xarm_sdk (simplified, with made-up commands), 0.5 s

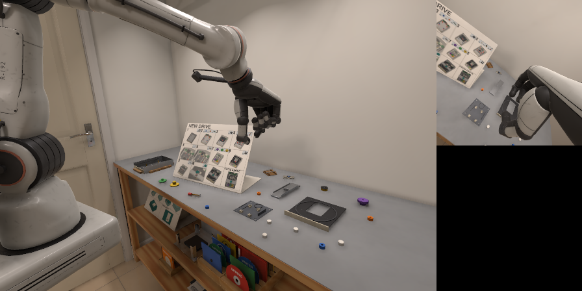R 516 -342 269, 7 0 -100, 99 -13 7, 27, tips 22 30 160, 24 93 156, 9 62 105, -14 57 94, -30 56 85. Base. Camera -97 -618 419, 81 54 -23, 54 -84 -7
arm.set_servo_cartesian([515.8, -342.1, 269.3, 176.1, -0.4, 82.5])
arm.set_gripper_position(165)
arm.move_thumb(22.3, 29.5, 159.5)
arm.move_index(24.3, 93.0, 156.4)
arm.move_middle(8.7, 61.7, 105.5)
arm.move_ring(-14.3, 56.8, 93.9)
arm.move_little(-30.1, 55.7, 84.8)
base.move(0.0, 0.0, 0.0)

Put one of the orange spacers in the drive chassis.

arm.set_servo_cartesian([551.8, -424.8, 254.3, 173.7, 0.4, 78.6])
arm.set_gripper_position(79)
arm.move_thumb(24.3, 41.6, 154.9)
arm.move_index(24.3, 90.4, 156.5)
arm.move_middle(8.6, 61.7, 106.1)
arm.move_ring(-14.5, 57.0, 93.9)
arm.move_little(-30.0, 55.4, 85.4)
